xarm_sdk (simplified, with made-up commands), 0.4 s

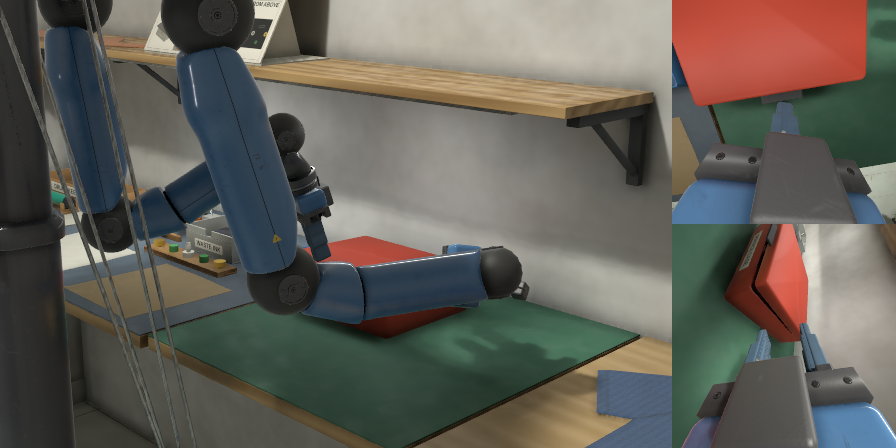R 535 -133 899, 28 90 -34, 27 26 93, 44. L 441 69 913, 30 -6 -95, -19 -98 0, 0. Base. Camera -530 -1349 1425, 56 79 -26, 82 -58 0
right.set_servo_cartesian([534.7, -133.3, 899.2, 109.9, -9.8, 159.1])
right.set_gripper_position(398)
left.set_servo_cartesian([440.8, 68.6, 913.2, 179.9, -17.8, -11.2])
left.set_gripper_position(0)
base.move(0.0, 0.0, 0.0)

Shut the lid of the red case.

right.set_servo_cartesian([538.1, -159.2, 904.8, 110.3, -10.0, 159.4])
left.set_servo_cartesian([477.9, 73.5, 890.8, 179.9, -17.7, -11.2])
left.set_gripper_position(2)
base.move(0.0, -0.1, 0.0)
